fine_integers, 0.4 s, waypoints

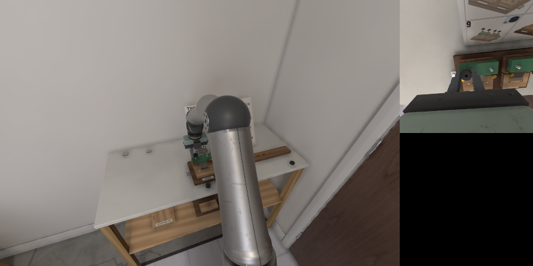R 598 -42 93, 1 0 -100, -2 -100 0, 25. Base. Camera 15 123 677, 77 -25 -59, -31 -95 0
59806,-4194,9271,31405,-268,170,2493,0,0,0

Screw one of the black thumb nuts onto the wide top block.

59806,-4194,8271,31435,-131,158,1406,58,0,-4
